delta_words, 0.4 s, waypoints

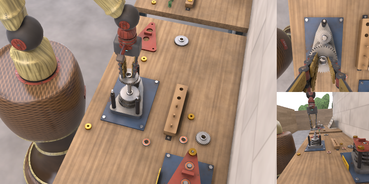R -37 974 814, 0 100 1, 97 0 -24, 26. Camera 2018, 0 80 59, 100 0 0

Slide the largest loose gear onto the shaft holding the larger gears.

R right 1 down 22 near 10 ccw 1 close 10
